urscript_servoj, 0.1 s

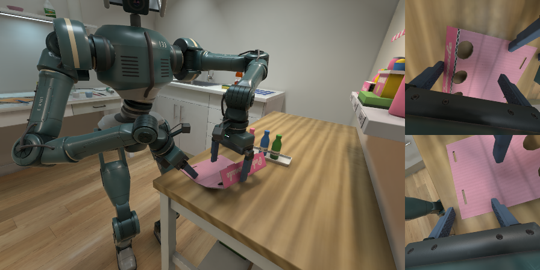R joints 25 24 -48 112 -124 74 -32, 364 24 17, 3 63 -77, 100 -3 1, 73. L joints 92 24 -107 88 -86 74 -26, 482 89 65, -3 -1 -100, -100 -3 3, 110. Torso joints 359. Base. Camera 795 -276 351, -72 59 -37, 61 79 7
servoj([0.4431, 0.4157, -0.8460, 1.9504, -2.1575, 1.2977, -0.5563]) # right
rq_move(85) # right
servoj([1.6022, 0.4202, -1.8743, 1.5277, -1.4958, 1.2910, -0.4489]) # left
rq_move(0) # left
set_torso([0.359])
set_base([0.000, 0.000, 0.0000])

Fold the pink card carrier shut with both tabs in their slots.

servoj([0.4489, 0.4000, -0.8554, 1.9001, -2.1415, 1.3082, -0.5649]) # right
rq_move(83) # right
servoj([1.6628, 0.4531, -1.8743, 1.6207, -1.4464, 1.3186, -0.4114]) # left
set_torso([0.357])
